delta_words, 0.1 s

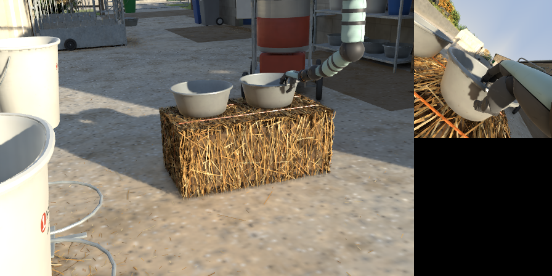R 396 550 2282, -27 84 47, -42 -55 72, 34, tips 15 22 124, 23 71 126, 5 71 125, -13 72 122, -33 73 109. Base. Camera 1037, -1 34 94, 100 4 0

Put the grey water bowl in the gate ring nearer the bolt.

R right 0 close 9t500504500i499494500m500495500r500495500l501495500 B500500500
